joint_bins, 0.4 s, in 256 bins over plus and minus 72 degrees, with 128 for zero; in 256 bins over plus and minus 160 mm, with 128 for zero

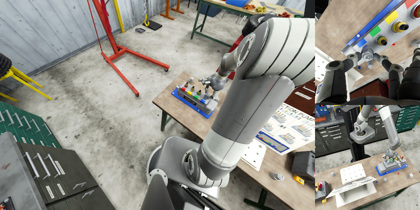R joints -16 23 -20 111 -4 55 -51, 554 -13 185, 0 0 -100, 89 45 0, 29, tips 0 -28 175, 30 124 157, 0 25 178, -30 125 157. Torso joints 819. Base. Camera 2 180 820, 46 17 -87, 35 -94 0

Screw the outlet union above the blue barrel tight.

121 129 120 128 133 129 157 18 128 139 124 128 124 131 128 110 120 128 124 132 128 128 128 128
